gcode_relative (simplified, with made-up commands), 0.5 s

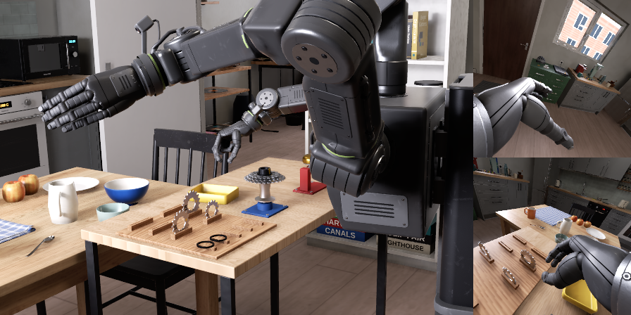R 576 -393 150, 2 46 -89, 100 7 6, 17, tips 13 25 104, 20 54 105, 5 54 105, -8 34 55, -18 33 50. L 450 406 425, 89 4 -45, 4 -100 0, 81, tips 13 10 103, 18 -89 104, 3 -89 105, -11 -90 102, -24 -88 86. Base. Camera -186 1182 567, 41 -88 -23, -91 -41 -3

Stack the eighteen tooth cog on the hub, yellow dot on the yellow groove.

T1 G91 G1 X37.4 Y33.0 Z-49.0 A9.7 B2.4 C-9.0 S19.2
T1 M100 (thumb) -0.8 -6.8 2.8
T1 M100 (index) 0.7 4.5 2.0
T1 M100 (middle) 1.0 3.9 1.8
T1 M100 (ring) 0.0 -1.0 2.0
